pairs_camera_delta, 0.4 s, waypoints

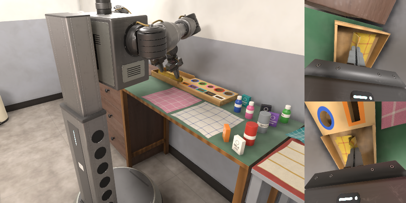R 171 -169 1458, 29 75 60, -76 56 -33, 2. L 71 -229 1582, 30 75 60, 75 -57 33, 2. Base. Camera 547, -2 -90 -44

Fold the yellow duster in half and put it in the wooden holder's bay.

R: position x=-12 y=+20 z=+0 rotation rx=-1.3 ry=-0.6 rz=+1.5 grip=-2 | L: position x=-12 y=+20 z=+0 rotation rx=-0.9 ry=-0.6 rz=+1.2 grip=+1 | base forward=+0 left=+0 turn_left=-0.1
